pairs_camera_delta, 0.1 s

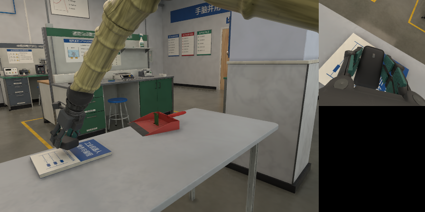R -381 129 827, -47 74 48, 53 -20 83, 59. Camera 375, -3 -97 -22

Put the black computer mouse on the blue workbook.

position x=-11 y=+16 z=+0 rotation rx=+0.0 ry=-0.3 rz=-0.1 grip=-13
